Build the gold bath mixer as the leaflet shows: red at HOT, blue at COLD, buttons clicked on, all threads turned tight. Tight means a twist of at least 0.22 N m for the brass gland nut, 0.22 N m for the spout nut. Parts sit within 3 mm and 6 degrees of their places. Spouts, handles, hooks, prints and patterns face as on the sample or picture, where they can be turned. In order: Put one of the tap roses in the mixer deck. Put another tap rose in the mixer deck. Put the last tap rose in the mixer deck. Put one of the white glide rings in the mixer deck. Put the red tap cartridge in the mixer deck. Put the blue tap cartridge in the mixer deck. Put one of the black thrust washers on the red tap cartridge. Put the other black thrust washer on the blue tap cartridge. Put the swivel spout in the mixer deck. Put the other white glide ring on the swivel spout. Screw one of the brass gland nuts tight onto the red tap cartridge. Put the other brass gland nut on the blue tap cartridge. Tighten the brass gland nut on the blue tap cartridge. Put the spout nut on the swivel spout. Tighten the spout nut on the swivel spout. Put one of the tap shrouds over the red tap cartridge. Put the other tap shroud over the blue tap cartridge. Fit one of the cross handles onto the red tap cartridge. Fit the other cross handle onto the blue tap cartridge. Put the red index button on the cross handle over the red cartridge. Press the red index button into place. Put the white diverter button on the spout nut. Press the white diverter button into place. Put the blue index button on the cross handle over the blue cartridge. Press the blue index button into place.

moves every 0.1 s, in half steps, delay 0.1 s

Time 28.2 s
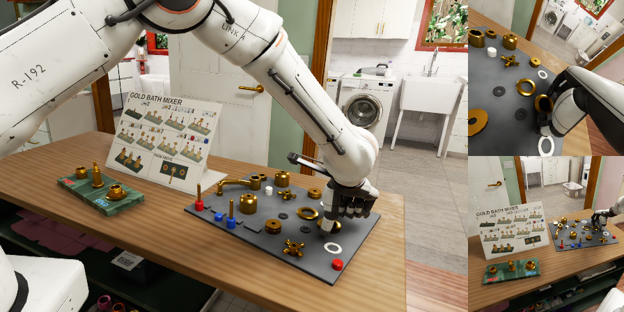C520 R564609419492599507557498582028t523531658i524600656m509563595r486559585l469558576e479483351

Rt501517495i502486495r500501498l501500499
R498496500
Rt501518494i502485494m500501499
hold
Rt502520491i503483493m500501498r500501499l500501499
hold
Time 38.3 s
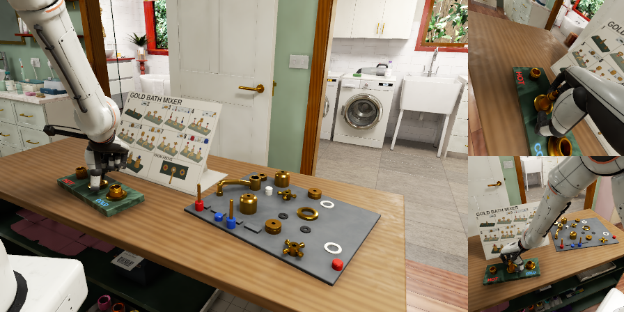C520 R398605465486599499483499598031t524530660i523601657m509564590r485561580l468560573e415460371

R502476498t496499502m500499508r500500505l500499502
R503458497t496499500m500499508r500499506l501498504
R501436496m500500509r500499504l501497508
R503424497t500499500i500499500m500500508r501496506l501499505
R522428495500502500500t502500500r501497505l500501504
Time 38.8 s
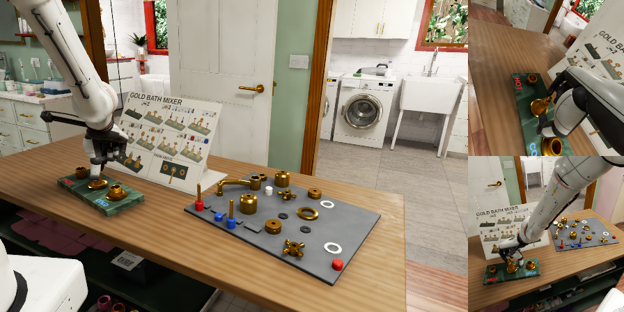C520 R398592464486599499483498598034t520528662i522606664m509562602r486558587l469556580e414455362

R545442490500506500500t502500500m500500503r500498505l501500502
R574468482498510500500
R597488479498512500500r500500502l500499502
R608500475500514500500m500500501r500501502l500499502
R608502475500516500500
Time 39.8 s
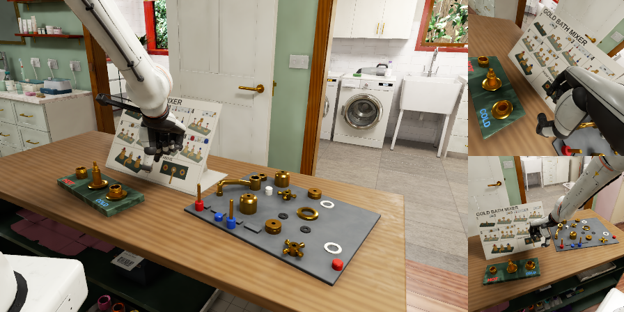C520 R449584454486599503511498599034t522528662i522605664m509562606r486557594l470555585e426451351

R604500476499522496500
R606502475499522496500
R608502475498524498500
R608500477498524498500
R608500477499524496500
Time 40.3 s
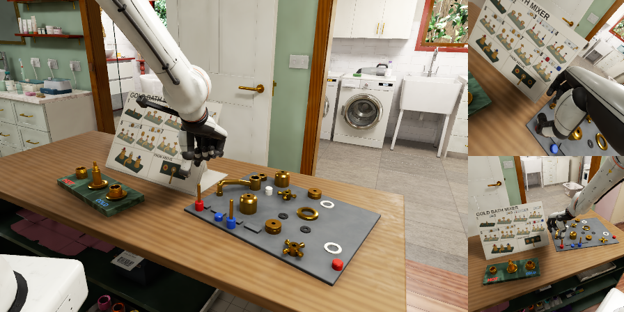C520 R478585448487599505532499595034t522528662i522605664m509562606r486557594l470555585e434453351

R606500475499522496500
R606498477499522496500
R606498477500522498500
R606500477500522498500
R606502477499522496500
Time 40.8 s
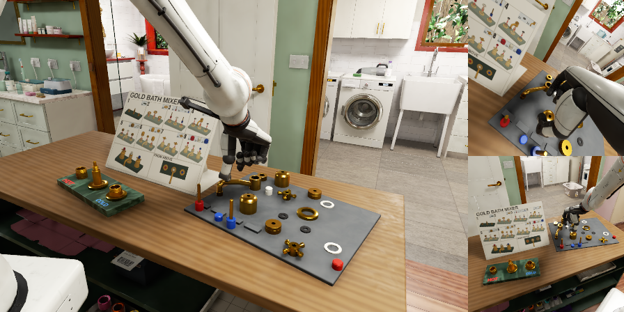C520 R507585442489599507551499586034t522528662i522605664m509562606r486557594l470555585e444457352

R603500478499520496500
R603502478499520496500
R606508477499518496500
R601518478500516498500
R597528479500516498500
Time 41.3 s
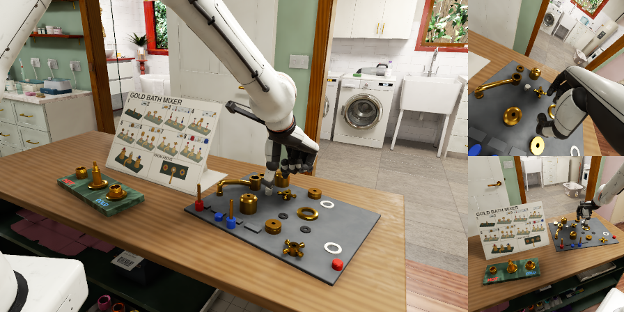C520 R537588436492599508565499576034t522528662i522605664m509562606r486557594l470555585e456464354

R584544482501514496500
R571558487501510496500
R545562492
R521554497
R504532499
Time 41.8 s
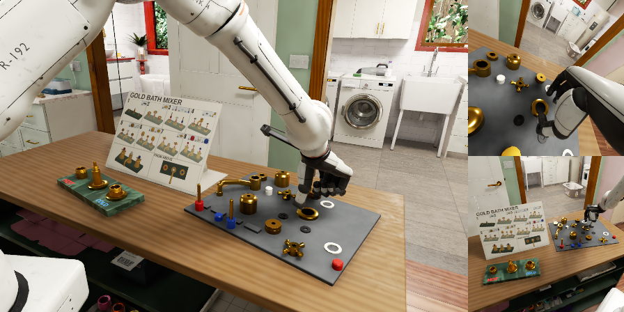C520 R553603432492599509570499571034t522528662i522605664m509562606r486557594l470555585e469476357

R498510502
hold
hold
hold
hold
hold
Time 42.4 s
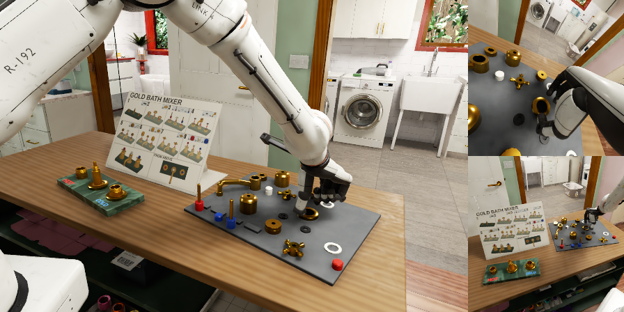C520 R553605433493599509570498571034t522528662i522605664m509562606r486557594l470555585e469476357

R496496501
hold
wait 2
R497500497
R497504497
R497508497
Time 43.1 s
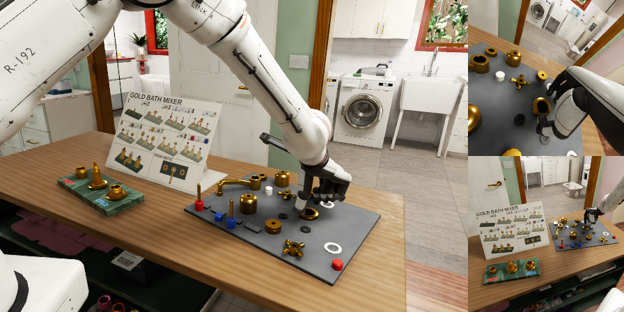C520 R553605433493599509570498571034t522528662i522605664m509562606r486557594l470555585e469476358

R497508497
R497508497
R498508498
R498508500
R498506500
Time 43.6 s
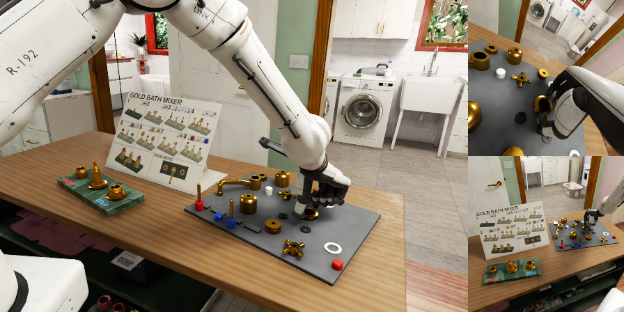C520 R552608433493599509570498571034t522528662i522605664m509562606r486557594l470555585e470478358

R498506500
R498506498
R498498498
R498496500
hold
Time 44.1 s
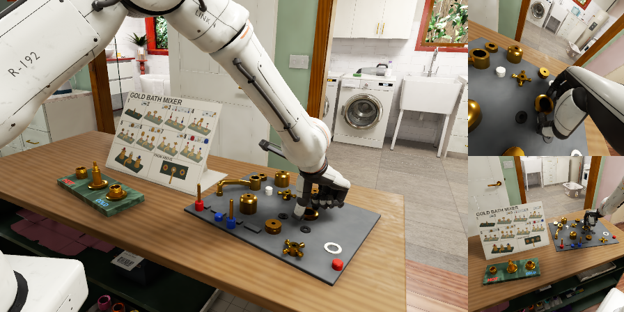C520 R552609433493599509570499571034t522528662i522605664m509562606r486557594l470555585e471478358

Rt500499500
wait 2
R498502500t501504494i501496493
R498504498t502505493i502495493
Rt501504495i501496495
Rt500500501i500501500
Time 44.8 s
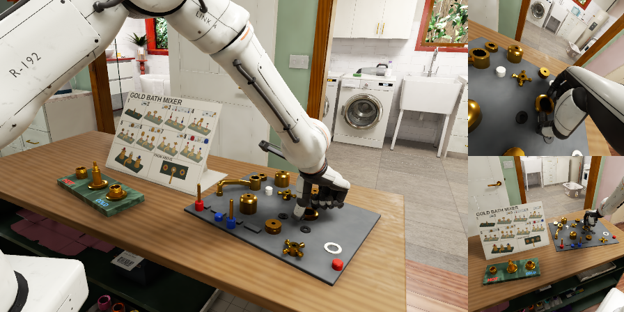C520 R552609433493599509570498571028t523532656i523601657m509562606r486557594l470555585e471479358

R498496500t499502503i500496500m500500498r500500498l500500498
R498494500m500500496r500500497l500501497
Rt500503500i501496498r500501497
Rr500501498
Rm500500499l501500499
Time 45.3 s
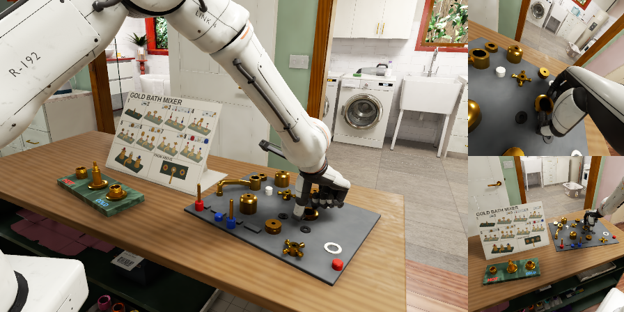C520 R552609433493599509570498571028t523532658i523601658m509562602r486558591l469556582e471478358

Rr500500499
R498496500
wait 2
Rt500504498i500496498m500500499r500500499l500500499
hold
Rt501506498i501495498m500500498r500501498
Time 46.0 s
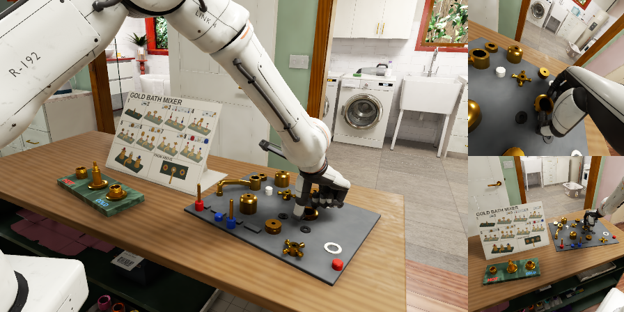C520 R552609433493599509570498571028t523532658i523601657m509562601r486557589l470556581e471478358

Rt501507496i501493498l500500499
hold
Rt500509496i501492498m500500499r499500499l501501499
hold
Rt501510497i502491497m500500498r500500499l500500499
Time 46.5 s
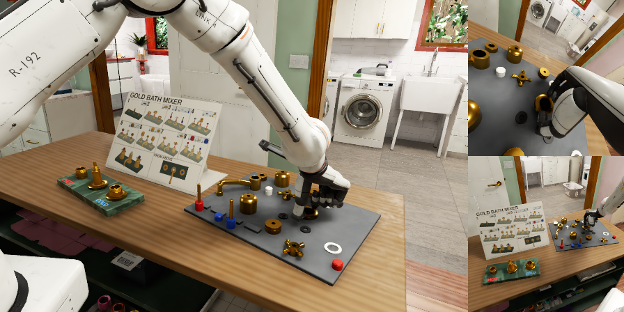C520 R552609433493599509570498571028t523532656i523601657m509562599r486558587l470557579e471478358

Ri502490496r500500499l500500499
hold
R497494497t500512497i501488496m500500499r500501499l501500499
hold
R498496500
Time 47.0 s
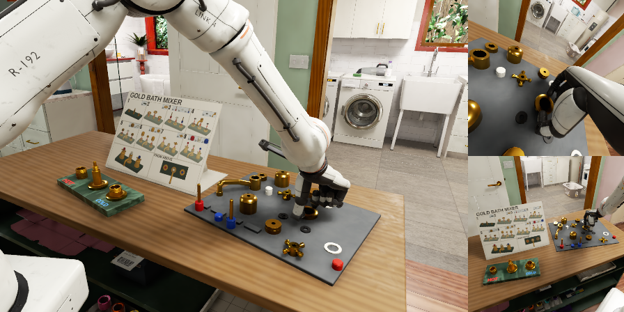C520 R552608433494599509570498571028t524532656i523601657m509562596r486559586l470557578e470478358

Rt500514495i502487495m500500498r500500498l500501499
hold
Rt501515495i503486495l500501499
Ri503485494r499501499l501500499
R498494498
R498490498t501517495i502484494m500501499r500501499l501500499
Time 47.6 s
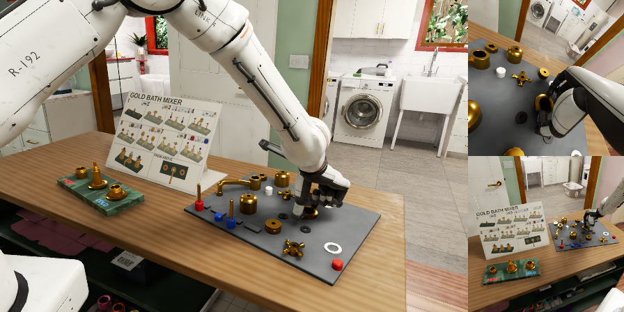C520 R552608433493599509570498571028t524532656i524601657m509562595r486559584l469558576e470478358

R498486498
R496474499t501518494i503483493m500500498r500500499
R496458499
R489436502t501519493i503481492r499501498l500501499
R479422503
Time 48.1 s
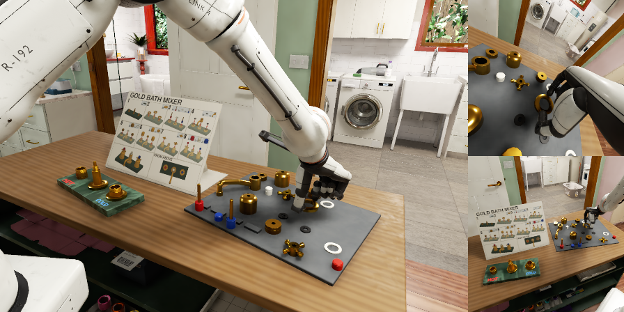C520 R552599433494599509570498571028t524532656i523601657m509563592r486560583l469558575e467473356

R461414508t501520493i503480492m500501499l500500499
R444414514498498500500
R426428520498494500500t501522492i504479491m500501498r500500499l501500499
R411442523500492502500
R402462525500492502500
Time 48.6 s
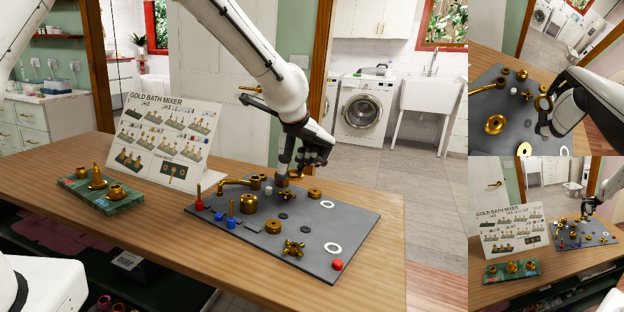C520 R535579437494599509568498573029t524532656i523601657m509564590r485560581l469559574e451460352

R397474528500492502500t501523491i504478490m500500499r500501499l500501499
R393486529500492502500
R395492527500492502500
R393496527499492504500
R395496527499492504500
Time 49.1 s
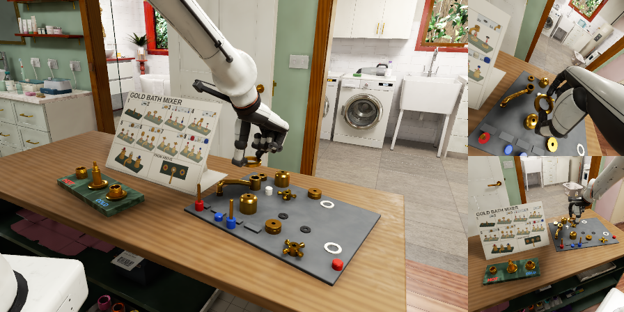C520 R508576445493599508563498577029t524532656i524601657m509564590r486561580l469560573e437453349

R393498529502490502500
R395498527502490502500
R395498527500492502500
R397498528500492502500
R395496529502490502500
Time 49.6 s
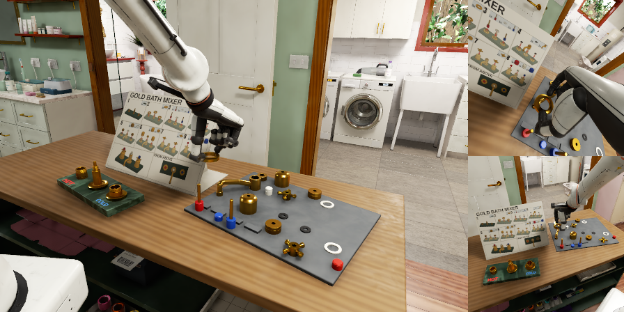C520 R479576453493599508557498582029t524532656i524601657m509564590r486561580l469560573e427450347

R395498527502490502500
R397496530502492502500
R395498529499492504500
R393498529500490502500
R391498529502490502500
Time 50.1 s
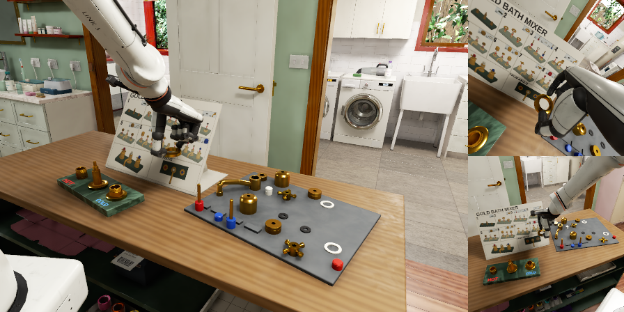C520 R451576460491599507549498587029t524532656i524601657m509564590r486561580l469560573e420449347

R393498527502492502500
R395500527502492502500
R395500527502492502500
R395500527501492504500
R396500526499492504500
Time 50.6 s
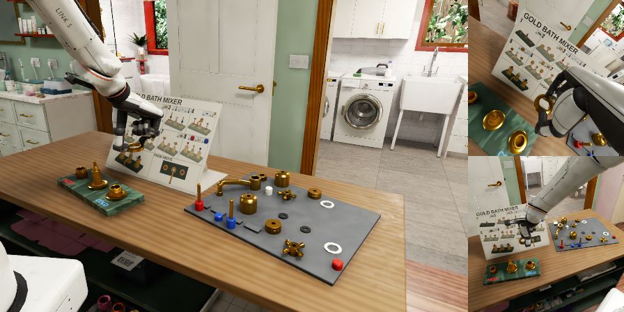C520 R422575468490599507543498590029t524532656i524601657m509564590r486561580l469560573e414450350

R396502526500492502500
R396506526502492502500
R400512524502494502500
R402518527502494502500
R406528526502494502500
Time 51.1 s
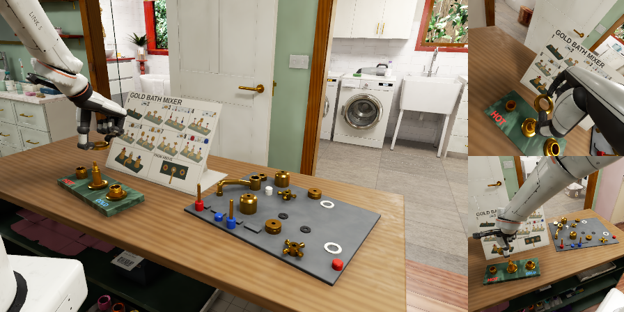C520 R394578476489599506537498593029t524532656i524601657m509564590r486561580l469560573e406453358

R417546520502494502500
R433558516
R461558510
R483552504
R498530500
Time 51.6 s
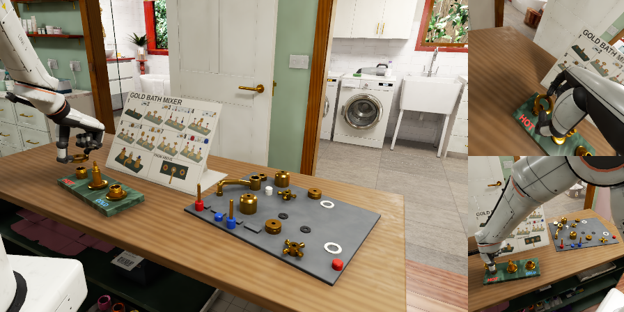C520 R378593480489599506534499594029t524532656i524601657m509564590r486561580l469560573e399461370

hold
hold
hold
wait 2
R505498497
hold
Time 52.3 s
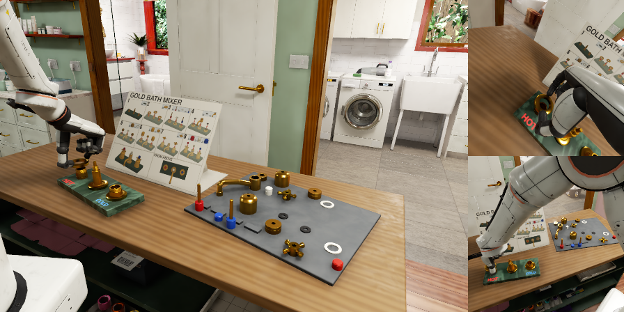C520 R378594480488599506534498594029t524532656i524601657m509564590r486561580l469560573e399461371

R505498497
hold
hold
hold
R500500498
R501504496498500498500
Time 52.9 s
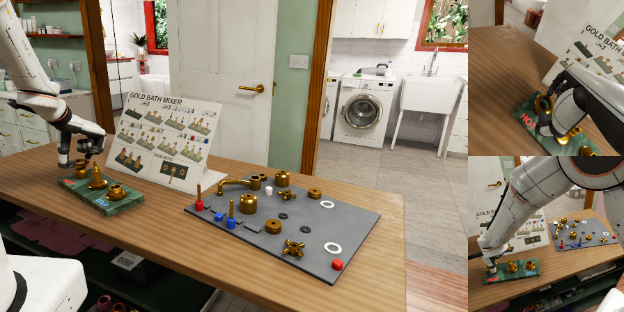C520 R379595480488599506534498594029t524532656i524601657m509564590r486561580l469560573e399461371

R501506494
R501506496500500498500
R503508497
R502508498
R502508498
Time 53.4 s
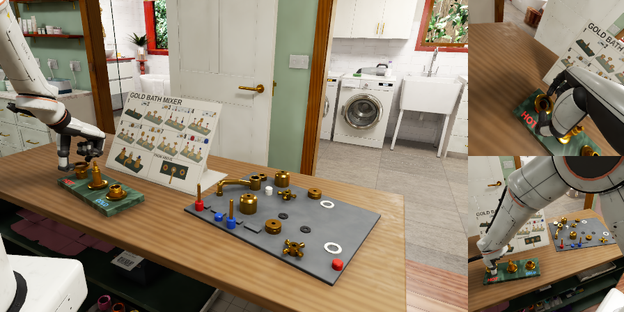C520 R379597479490599506534498594029t524532656i524601657m509564590r486561580l469560573e398462372

R502508498
R503508497
R503508497
R500508498
R500508498
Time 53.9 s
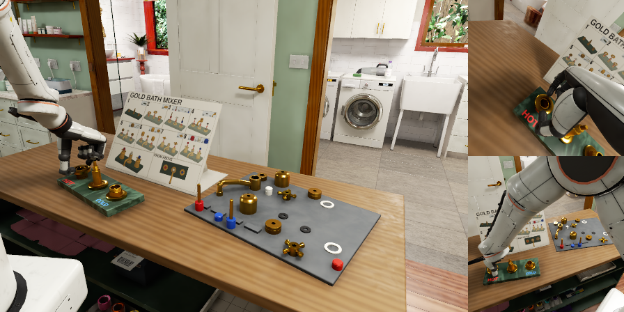C520 R379601479490599506534498594029t524532656i524601657m509564590r486561580l469560573e398463374

R500506498
R502508498
R502508498
R502508498
R500506498
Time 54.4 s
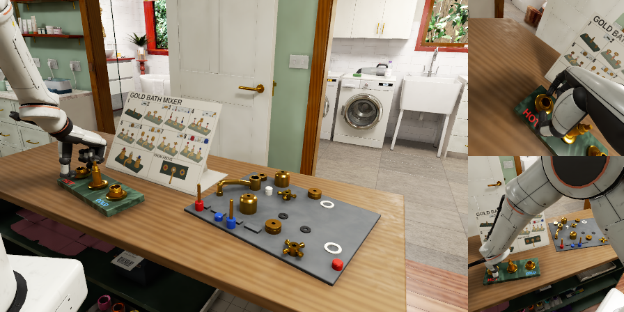C520 R379603480490599506534498594029t524532656i524601657m509564590r486561580l469560573e397465375

R500508498
R500508498
R502508498
R503506497
hold
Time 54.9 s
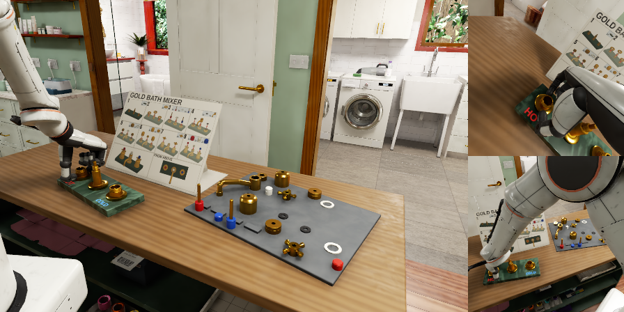C520 R379606480490599506534498594029t524532656i524601657m509564590r486561580l469560573e397466377

hold
R500500498
hold
Rt501516495i502484494r500500499
Rt500504499i500496499r500500499
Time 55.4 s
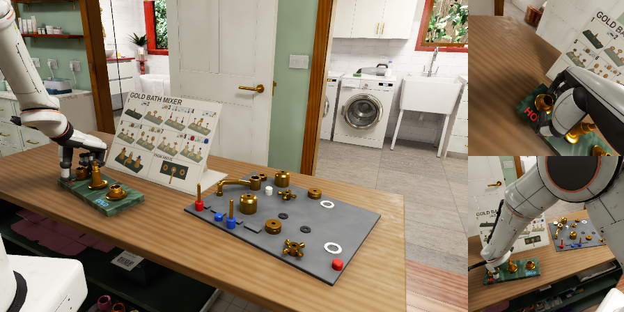C520 R379606479490599505534498594029t524532656i524601657m509564590r486561580l469560573e397466377

R500498498t500499501i500501501r500500501
R500496498t497498504i500502503r500500501
Rt500497505i499503505
R502492498t499498504
R502486498i500500502
R502472498t497500501i500500501m500499503r500499502l500499502
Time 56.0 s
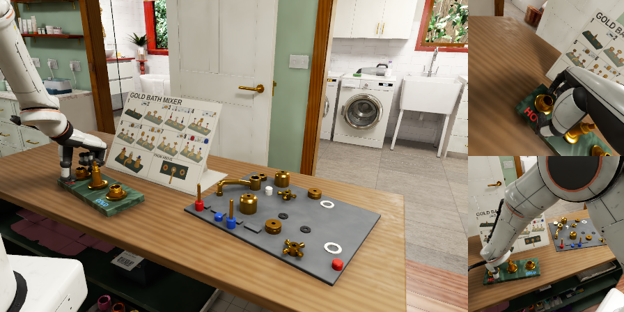C520 R379605479490599506534498594033t522529661i522604662m509564590r486561581l469560573e397465376

R500460498t499500500m500499508r500498506l501497504
R500454498t500499500m500498510l501497508
R503462497m500499510l501499505
R502478498m500500507r500500503l500500504
Rr500500503l501500502
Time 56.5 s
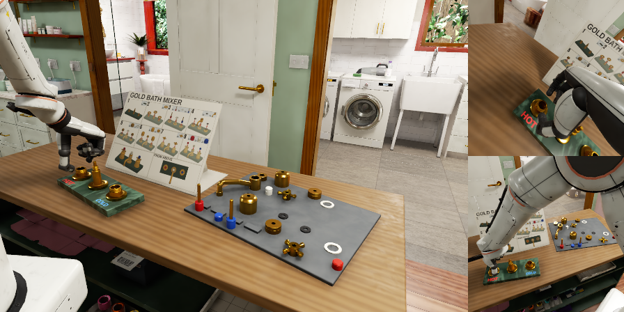C520 R379596479490599506534498594033t522528662i522604663m509562603r486559587l469557580e398461371

Ri499500500m500500502r500500503l501500502
Rr500500503l501500502
R502492498t501504493i501497493r500498504l501499503
R503474497t502505493i502496493
R507452495i501496496r500499502
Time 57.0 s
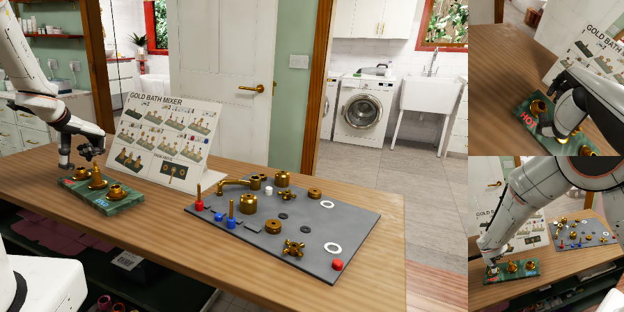C520 R379593480490599506535498594028t523532656i523601657m509562605r486557593l470555585e399460370

R518434492t500499502i500499500
R533422489t500505501i501494498m500500498r500501498l500500498
R555422484t500501499i500499500m500500501r499500500l500500499
R575430478t500504498i501495498m499500500r500500499
R590448473498502500500t500496499i500502501m500500501r500500501l500500501
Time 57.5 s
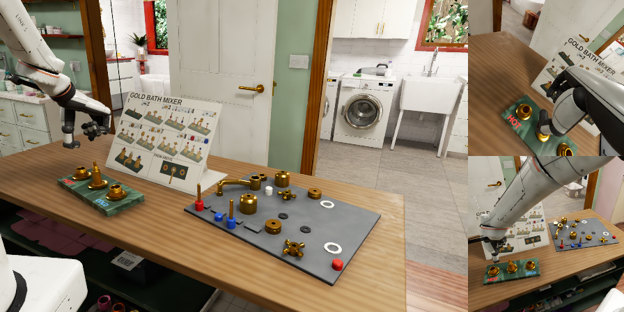C520 R390574476490599506534498594022t523535655i524597656m509562605r486557593l470555584e406452356

R599462471t500500499r500500501
R601476470498502500500t500499500i499503501
R605484471
R608492469500504498500
R605498471
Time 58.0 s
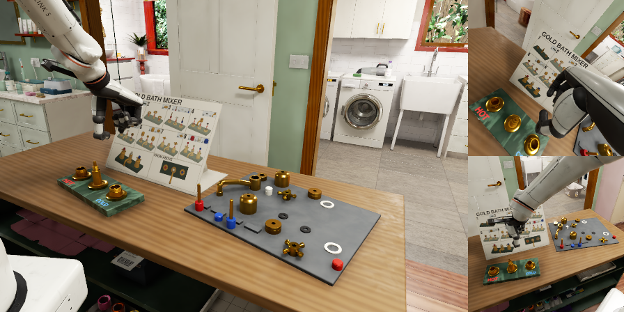C520 R418568469490599506537498593025t523534655i524599656m509562605r486557594l469555585e413449346

R605500471
R607498473498504500500
R607498471
R607498473500502498500
R611498474500504498500
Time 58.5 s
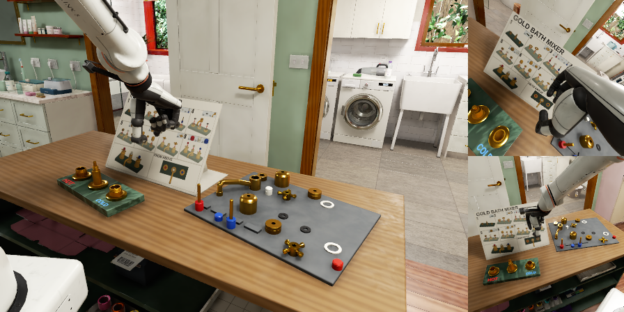C520 R447568462490599506539498592025t523534655i524599656m509562605r486557594l469555585e419448343

R608500475
R610500478498502498500
R605500479499504496500
R605500479
R607500479500504498500
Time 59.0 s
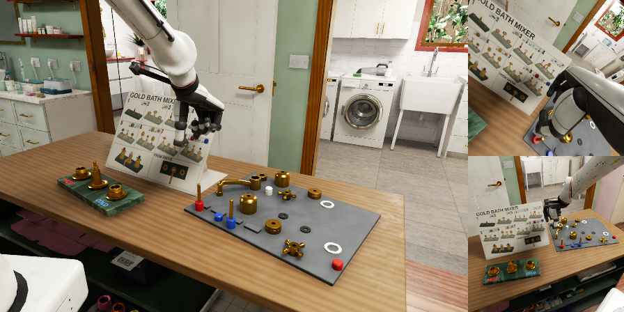C520 R477568456491599506542498591025t523534655i524599656m509562605r486557594l469555585e427450346

R607500481
R604500483500504498500
R604498485
R604498485500504498500
R605498487
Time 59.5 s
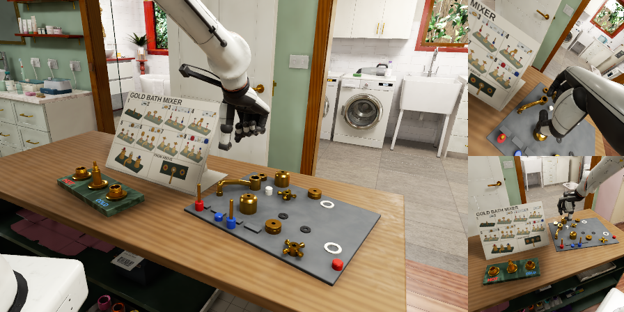C520 R506568452490599507545498590025t523534655i524599656m509562605r486557594l469555585e440455351

R607498487500504498500
R605498489
R605500491501504496500
R605502491
R605508491500504498500
